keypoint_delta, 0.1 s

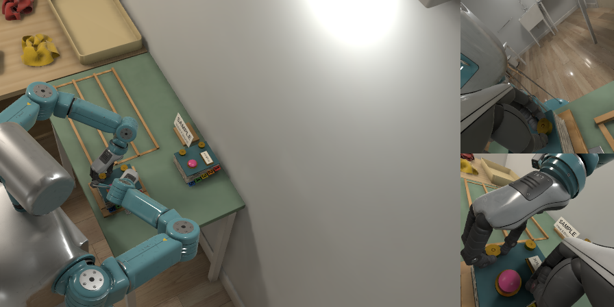R -176 1588 909, -22 97 10, 42 0 91, 0, tips 21 44 80, 19 38 120, 6 43 74. L -247 1583 948, 0 100 0, 68 0 73, 13, tips 10 -34 123, 24 -65 125, 6 -59 123. Base. Camera 1665, 10 82 56, 99 -12 0

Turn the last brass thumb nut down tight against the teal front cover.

R500503500501500499501500499t500500500i498507503m500500501 L497501501490500491508500511t502483494i499512497m501500500 B500500500
